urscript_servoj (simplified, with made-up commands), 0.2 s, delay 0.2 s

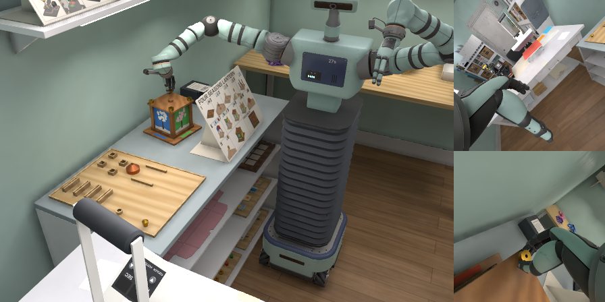R joints 80 103 -108 74 -123 120 -70, 252 -674 173, 0 1 -100, -98 -19 0, 17, tips 12 24 104, 19 54 105, 5 54 105. L joints 114 80 -65 97 131 -113 82, 470 259 512, 0 0 -100, -100 0 0, 81, tips 13 10 103, 18 -89 104, 3 -90 105. Torso joints 308. Base. Camera 1768 380 1036, -75 -37 -55, -45 90 0
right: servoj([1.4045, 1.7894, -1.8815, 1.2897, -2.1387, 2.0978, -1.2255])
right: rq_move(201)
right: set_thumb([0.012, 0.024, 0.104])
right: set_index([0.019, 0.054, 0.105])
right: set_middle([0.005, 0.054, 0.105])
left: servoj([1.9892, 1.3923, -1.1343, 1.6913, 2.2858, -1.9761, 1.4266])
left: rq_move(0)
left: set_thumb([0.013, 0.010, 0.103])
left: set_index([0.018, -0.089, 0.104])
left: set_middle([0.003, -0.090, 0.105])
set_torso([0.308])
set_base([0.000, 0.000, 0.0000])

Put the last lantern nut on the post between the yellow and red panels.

right: servoj([1.3230, 1.6423, -1.9195, 0.8888, -1.8912, 2.3241, -1.0612])
right: rq_move(245)
right: set_thumb([0.013, 0.025, 0.104])
right: set_index([0.019, 0.053, 0.105])
right: set_middle([0.005, 0.053, 0.105])
left: servoj([1.9893, 1.3933, -1.1343, 1.6915, 2.2872, -1.9766, 1.4265])
set_base([0.000, 0.000, -0.0001])
